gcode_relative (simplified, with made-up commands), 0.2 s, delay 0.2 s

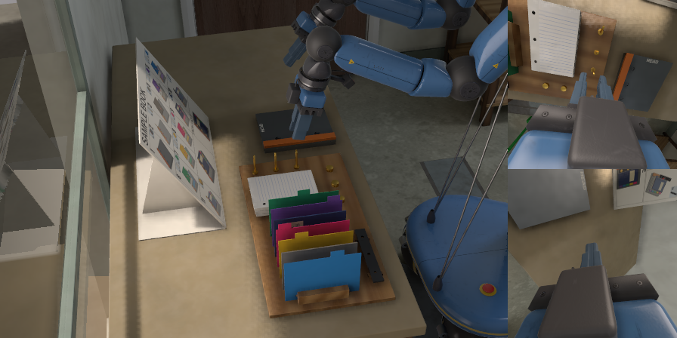R 604 -162 132, 64 6 -77, 77 1 64, 0. L 637 129 126, 26 1 -97, 1 -100 0, 23. Base. Camera 877 1413 1109, -8 -76 -64, -99 14 -5

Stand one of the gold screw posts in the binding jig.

T1 G91 G1 X-0.1 Y0.0 Z-5.6
T2 G91 G1 X0.1 Y0.0 Z-5.8
